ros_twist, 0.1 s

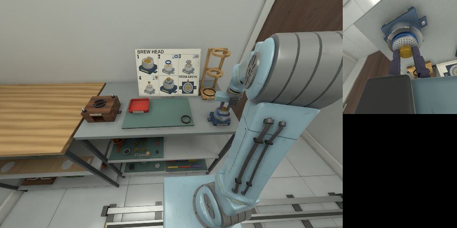R 438 -128 97, 1 0 -100, 26 97 1, 24. Base. Camera 20 181 516, 68 -3 -73, -4 -100 0

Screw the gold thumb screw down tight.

twist: {linear: {x: 0.000, y: 0.000, z: 0.000}, angular: {x: 0.00, y: 0.01, z: -0.03}}
gripper: {position: 0.000}
cmd_vel: {linear: {x: 0.000, y: 0.000}, angular: {z: 0.00}}
